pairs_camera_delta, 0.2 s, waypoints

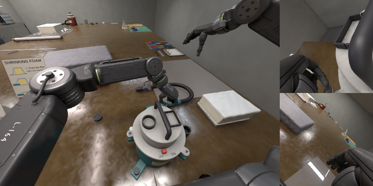R 243 -214 440, -10 54 83, -38 -80 47, 81, tips 13 -10 103, 18 89 104, 3 90 105, -11 90 102, -24 88 86. L 129 57 444, 0 73 68, -94 -22 24, 6, tips 15 -25 91, 16 -50 92, 5 -38 54, -9 -35 48, -18 -34 44. Base. Head -11 43. Camera 568, 0 -73 -68

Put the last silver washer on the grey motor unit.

R: position x=+1 y=+0 z=+0 rotation rx=+0.1 ry=+0.4 rz=-0.1 thumb thumb_x=+0 thumb_y=+0 thumb_z=+0 middle middle_x=+0 middle_y=+0 middle_z=+0 ring ring_x=+0 ring_y=+0 ring_z=+0 | L: position x=+1 y=+8 z=+10 rotation rx=-5.4 ry=-2.2 rz=+1.6 grip=-6 thumb thumb_x=+0 thumb_y=-5 thumb_z=-2 index index_x=+0 index_y=+5 index_z=-3 middle middle_x=+0 middle_y=+0 middle_z=+0 ring ring_x=+1 ring_y=+1 ring_z=+1 little little_x=+0 little_y=+0 little_z=+0 | base forward=+0 left=-1 turn_left=-0.1
